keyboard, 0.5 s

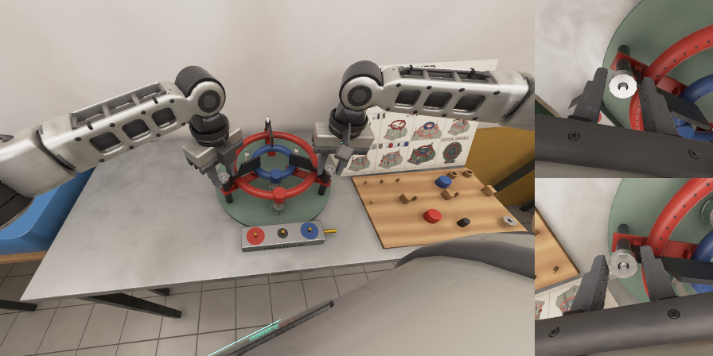R 154 374 325, 0 100 0, -100 0 5, 35. L -104 370 300, 0 100 0, 64 0 77, 35. Base. Head -22 52. Camera 1340, 0 78 62, 100 0 0

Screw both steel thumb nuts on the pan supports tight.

R> e2 x19 L> a1 e2 x19
